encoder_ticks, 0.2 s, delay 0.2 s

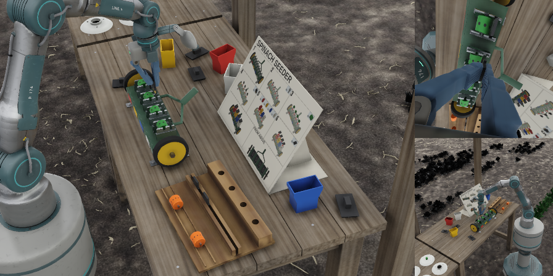R joints -10 21 99 -1 58 122, 558 86 161, 2 -1 -100, 92 -38 2, 4. Torso joints 115. Base. Camera -283 -1196 1196, 48 59 -64, 75 -66 -5
1940,2287,3177,2039,2713,3440,4,115,0,0,2048

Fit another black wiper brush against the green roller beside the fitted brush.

1937,2290,3178,2039,2708,3444,0,115,0,0,2048
